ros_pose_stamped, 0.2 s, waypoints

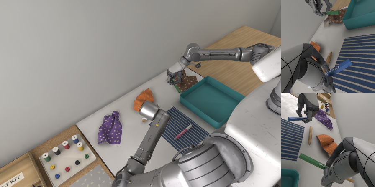R 638 -237 918, 0 0 -100, 40 92 0, 0, tips 18 40 122, 19 62 124, 7 48 69, -11 46 62. L 541 11 859, 0 -1 -100, -72 69 -1, 4, tips 17 -37 123, 19 -65 124, 7 -48 70, -11 -46 62. Base. Camera -16 487 1783, 58 -41 -70, -62 -79 -5
right_pose: {position: {x: 0.6383, y: -0.2370, z: 0.9181}, orientation: {x: 0.203, y: 0.979, z: -0.001, w: 0.001}}
right_gripper: {position: 0.0000}
right_thumb: {thumb_x: 0.0179, thumb_y: 0.0401, thumb_z: 0.1224}
right_index: {index_x: 0.0190, index_y: 0.0621, index_z: 0.1236}
right_middle: {middle_x: 0.0069, middle_y: 0.0479, middle_z: 0.0693}
right_ring: {ring_x: -0.0109, ring_y: 0.0456, ring_z: 0.0620}
left_pose: {position: {x: 0.5410, y: 0.0109, z: 0.8586}, orientation: {x: 0.394, y: -0.919, z: 0.004, w: 0.002}}
left_gripper: {position: 0.0036}
left_thumb: {thumb_x: 0.0174, thumb_y: -0.0369, thumb_z: 0.1226}
left_index: {index_x: 0.0190, index_y: -0.0653, index_z: 0.1240}
left_middle: {middle_x: 0.0070, middle_y: -0.0482, middle_z: 0.0699}
left_ring: {ring_x: -0.0110, ring_y: -0.0457, ring_z: 0.0620}
base: {forward: 0.0000, left: 0.0000, turn_left: 0.000}

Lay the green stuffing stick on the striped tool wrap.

right_pose: {position: {x: 0.6282, y: -0.2418, z: 0.9231}, orientation: {x: 0.237, y: 0.971, z: -0.001, w: 0.001}}
right_thumb: {thumb_x: 0.0189, thumb_y: 0.0450, thumb_z: 0.1204}
right_index: {index_x: 0.0198, index_y: 0.0573, index_z: 0.1215}
right_middle: {middle_x: 0.0069, middle_y: 0.0480, middle_z: 0.0693}
right_ring: {ring_x: -0.0109, ring_y: 0.0456, ring_z: 0.0619}
left_pose: {position: {x: 0.5146, y: -0.0066, z: 0.8586}, orientation: {x: 0.461, y: -0.888, z: 0.000, w: 0.001}}
left_gripper: {position: 0.0004}
left_thumb: {thumb_x: 0.0183, thumb_y: -0.0424, thumb_z: 0.1210}
left_index: {index_x: 0.0197, index_y: -0.0600, index_z: 0.1220}
left_middle: {middle_x: 0.0070, middle_y: -0.0483, middle_z: 0.0699}
left_ring: {ring_x: -0.0110, ring_y: -0.0448, ring_z: 0.0625}
base: {forward: 0.0005, left: -0.0005, turn_left: 0.000}
